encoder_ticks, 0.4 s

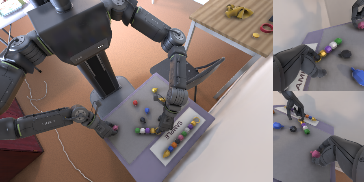R joints 93 51 -127 128 20 -46 115, 441 -110 18, -2 35 -94, 100 5 0, 12, tips 13 22 105, 13 57 105, 5 36 62, -9 34 56, -18 33 50. L joints 58 34 -67 83 79 -57 -1, 559 78 18, -21 -13 -97, -70 71 6, 26, tips 13 -12 105, 13 -66 106, 5 -37 62, -9 -34 55, -18 -33 50. Torso joints 657. Base. Camera 660 -50 711, -42 19 -89, 57 82 -9
3102,2625,604,3500,2277,1526,3361,12,13,22,105,13,57,105,5,36,62,-9,34,56,-18,33,50,2711,2437,1287,2992,2946,1400,2032,26,13,-12,105,13,-66,106,5,-37,62,-9,-34,55,-18,-33,50,657,0,0,2048

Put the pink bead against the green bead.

3095,2588,698,3522,2364,1374,3412,0,14,35,101,15,43,102,5,36,59,-9,34,54,-17,33,48,2711,2436,1287,2990,2947,1400,2030,27,13,-12,105,13,-67,106,5,-37,62,-9,-35,55,-18,-33,50,658,0,0,2048
